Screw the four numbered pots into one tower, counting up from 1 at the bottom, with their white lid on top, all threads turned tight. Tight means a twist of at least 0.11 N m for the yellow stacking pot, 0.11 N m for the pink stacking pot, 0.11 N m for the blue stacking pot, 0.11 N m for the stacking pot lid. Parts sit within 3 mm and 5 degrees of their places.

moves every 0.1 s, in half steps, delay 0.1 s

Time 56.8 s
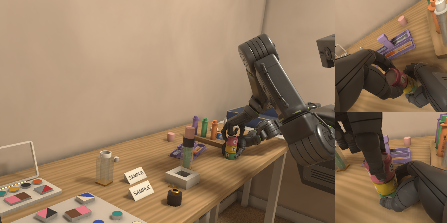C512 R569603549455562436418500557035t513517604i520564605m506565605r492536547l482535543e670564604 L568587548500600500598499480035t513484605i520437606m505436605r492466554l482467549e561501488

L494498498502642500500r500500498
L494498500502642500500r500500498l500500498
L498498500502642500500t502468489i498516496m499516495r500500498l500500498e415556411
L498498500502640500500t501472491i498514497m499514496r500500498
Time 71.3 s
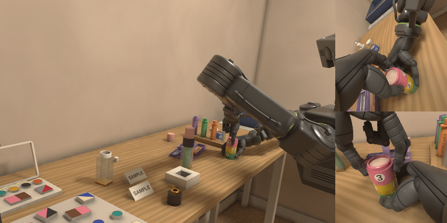C512 R569603549454562436418499558035t514516604i520564605m506564605r492536547l482535543e670565604 L568589548500600499472499404034t517484605i520436605m505438605r492466548l482466543e530520463

R502498498500500500500 L502498498500496500500
Rt499532489
Lt494467487r499499500
hold
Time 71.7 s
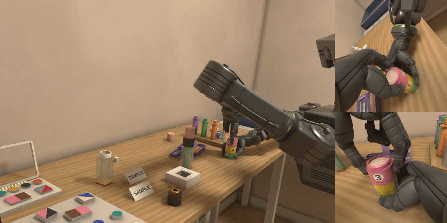C512 R569603549454562436419499558035t515516604i520563605m505564605r492536547l482535543e670565604 L568588548500600499467499406034t517484605i520436605m505438605r492465547l482465543e529522462

hold
Rt498526492i499487497m500489497 Lt498473492i499515497m500513496
Rt499510498i500495499m500496499 Lt498489498i500506499m500505499
Rt500499500i500501500m500501500 Lt500501500i500499500m500499500
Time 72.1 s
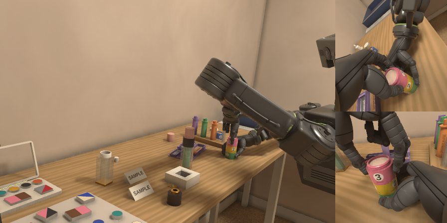C512 R569603549454562436419499558035t515516604i520563605m505564605r492536547l482535543e670565604 L568588548500600499469499405034t516484604i520436605m505437605r491464547l482465542e530521462

hold
Rt500499499i500502500m500502500 Lt499501500i500498500m500498500
R500500500t500499499i500503500m500503500 Lt499501500i500498500m500498500
Rt500496499i500505500m500506500r500500501l500500501 Lt499505500i500495500m500495500r500501501l500500501
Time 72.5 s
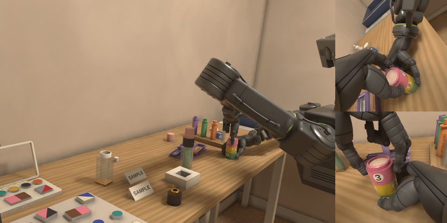C512 R569603549454562436418499558039t515513604i520565605m505565604r492536547l482535543e670565604 L568588548500600499469499405039t516486605i520434606m505435606r491464547l482465542e530521462

Rt498496501i500503501m500506501r500500503l500500502 Lt498505500r501502503l500501503
Rt498498501i500500501m500506501r500497504l500499502 Lt498503500i500498500m500498500r500501505l501503503
Ri500499500r500499505l501498504 Lt498500500i500502500l500501503
R502498500t499499500i500502500m500506501r500499503l500499503 Lt498502500i499500500m500498500r500500502
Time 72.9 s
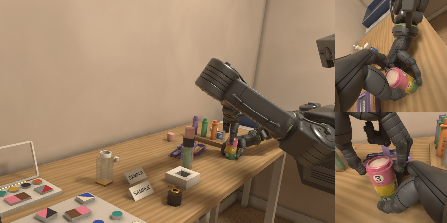C512 R569603549454562436418499558048t514509604i520569605m505570605r492535549l481535545e670565604 L568588548500600499469499405047t514490605i520430606m505431606r492466550l482466545e530521462

R510486512 L500490500i500499500r500500502l500500501
R521470529t499498500i500503500m500506500r500500502l500500501 L502478498502500498500l501500501
R536448549506494496500t499497500i500503500m500502500l500500501 L500464498500494494500t500503500i500497500m500497500r500500502
R546430560514490492500t500497500i500503500m500499500 L500454498498484486500r500500502l500500501
